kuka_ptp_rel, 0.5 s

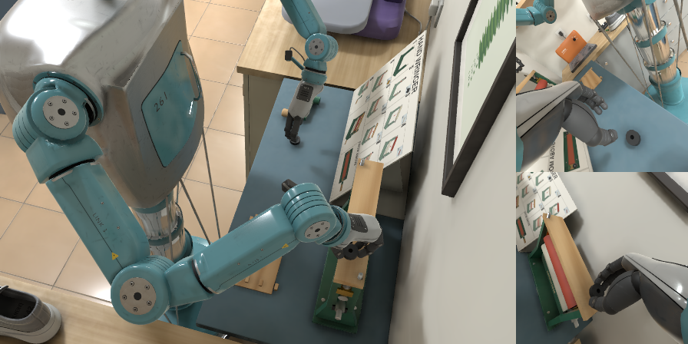R joints 52 35 -38 96 54 -79 7, 537 -191 280, -1 0 -100, 86 51 0, 23, tips 15 27 124, 24 65 125, 6 64 125. L joints 55 61 -88 99 109 -47 -78, 338 238 89, -1 -3 -100, 9 100 -3, 43, tips 15 -18 124, 24 -76 126, 6 -76 126. Torso joints 505. Base. Camera 506 -688 1145, -17 57 -80, 96 29 0

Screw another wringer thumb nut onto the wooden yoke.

R: PTP_REL {A1 1.15, A2 -0.55, A3 0.51, A4 -7.76, A5 1.74, A6 3.25, A7 -6.34}
R: GRIP(8.0)
L: PTP_REL {A1 -1.62, A2 -0.41, A3 -0.26, A4 -4.81, A5 2.26, A6 -2.23, A7 -8.32}
L: GRIP(43.1)
